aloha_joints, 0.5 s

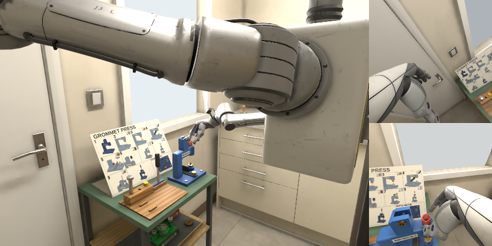R joints 18 60 -36 110 26 -44 93, 657 -333 965, 26 52 -82, 90 -44 1, 22, tips 14 24 134, 16 78 135, 7 47 80, -11 44 71. L joints 89 64 -37 110 80 -108 61, 617 236 1448, 0 0 -100, -100 0 0, 104, tips 9 10 133, 25 -112 135, 6 -113 135, -11 -113 131. Torso joints 831. Camera -47 585 1342, 62 -75 -24, -77 -63 -1
[1.545, 1.113, -0.644, 1.924, 1.400, -1.878, 1.057, 1.00, 0.009, 0.010, 0.133, 0.025, -0.112, 0.135, 0.006, -0.113, 0.135, -0.011, -0.113, 0.131, 0.311, 1.040, -0.627, 1.918, 0.450, -0.775, 1.627, 0.22, 0.014, 0.024, 0.134, 0.016, 0.078, 0.135, 0.007, 0.047, 0.080, -0.011, 0.044, 0.071, 0.831]

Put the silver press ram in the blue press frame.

[1.547, 1.113, -0.645, 1.921, 1.400, -1.879, 1.056, 1.00, 0.009, 0.010, 0.133, 0.025, -0.112, 0.135, 0.006, -0.113, 0.135, -0.011, -0.113, 0.131, 0.328, 1.071, -0.601, 2.164, 0.412, -1.001, 1.770, 0.22, 0.014, 0.025, 0.134, 0.016, 0.078, 0.135, 0.007, 0.047, 0.079, -0.011, 0.044, 0.071, 0.830]
